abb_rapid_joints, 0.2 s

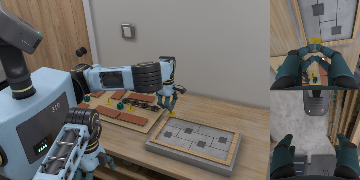R joints 91 23 -80 128 98 -98 15, 284 -21 211, 0 0 -100, 0 100 0, 112, tips 19 -66 131, 19 66 131, -19 66 131, -19 -66 131. L joints 105 -6 106 116 -98 -71 -25, 289 522 125, 0 1 -100, -16 -99 -1, 0, tips 19 7 130, 19 -7 130, -19 -6 130, -19 5 130. Torso joints 748. Base. Camera 676 -407 832, -44 73 -52, 88 47 -7
T_ROB_R: MoveAbsJ [91.4,23.3,-79.6,127.8,97.8,-97.9,15.1], vmax, fine, tool0;
T_ROB_R: g_MoveTo 111.7;
T_ROB_R: Set_thumb [18.6,-65.8,131.2];
T_ROB_R: Set_index [18.6,65.7,131.2];
T_ROB_R: Set_middle [-18.6,65.7,131.2];
T_ROB_R: Set_ring [-18.6,-65.7,131.2];
T_ROB_L: MoveAbsJ [105.1,-6.3,105.6,115.6,-97.7,-70.8,-25.1], vmax, fine, tool0;
T_ROB_L: g_MoveTo 0.0;
T_ROB_L: Set_thumb [18.6,6.7,130.2];
T_ROB_L: Set_index [18.6,-6.8,130.3];
T_ROB_L: Set_middle [-18.6,-5.5,130.1];
T_ROB_L: Set_ring [-18.6,5.5,130.1];
Set_torso [747.6];
Set_base [0.0,0.0,0.0];

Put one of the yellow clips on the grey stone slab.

T_ROB_L: MoveAbsJ [103.5,-11.9,107.7,108.5,-97.4,-71.3,-6.1], vmax, fine, tool0;
T_ROB_L: Set_thumb [18.6,-2.6,126.1];
T_ROB_L: Set_index [18.6,7.7,122.9];
T_ROB_L: Set_middle [-18.6,8.2,123.3];
T_ROB_L: Set_ring [-18.6,-8.2,123.3];
